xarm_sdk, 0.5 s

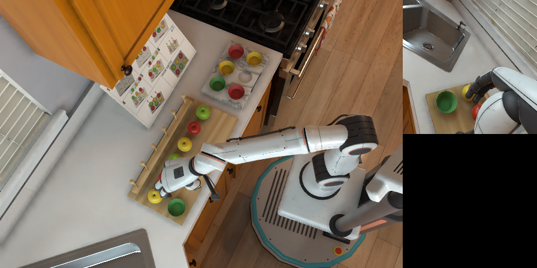R 548 264 110, 1 1 -100, 87 50 1, 78, tips 21 17 176, 34 116 178, 9 116 178, -14 57 94, -30 56 84. Base. Camera 274 475 1460, 19 -30 -93, -93 -35 -8
arm.set_servo_cartesian([547.7, 264.0, 109.6, 179.5, -0.1, 119.8])
arm.set_gripper_position(484)
arm.move_thumb(21.2, 16.9, 176.3)
arm.move_index(33.7, 115.8, 177.9)
arm.move_middle(8.7, 115.7, 177.7)
arm.move_ring(-14.1, 57.2, 93.6)
arm.move_little(-30.0, 55.7, 84.3)
base.move(0.0, 0.0, 0.0)

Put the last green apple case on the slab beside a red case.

arm.set_servo_cartesian([555.4, 322.1, 90.3, 178.6, -0.4, 119.3])
arm.set_gripper_position(485)
arm.move_thumb(20.9, 16.3, 176.3)
arm.move_index(33.7, 115.2, 177.8)
arm.move_middle(8.7, 115.8, 177.7)
arm.move_ring(-14.2, 57.3, 92.9)
arm.move_little(-30.0, 55.8, 83.9)
